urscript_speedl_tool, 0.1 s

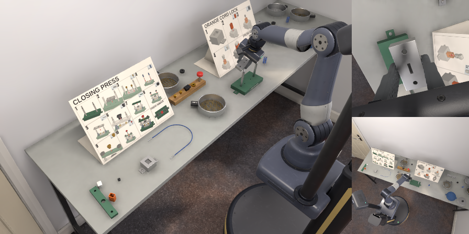R 325 871 1238, -16 93 32, -75 -32 58, 36. Base. Camera 1060, 0 71 71, 100 0 0

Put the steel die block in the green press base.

speedl(in_tool([0.000, 0.002, 0.003, 0.00, 0.00, 0.00]), a=5)
rq_move(252)
set_base([0.055, -0.182, 0.10])
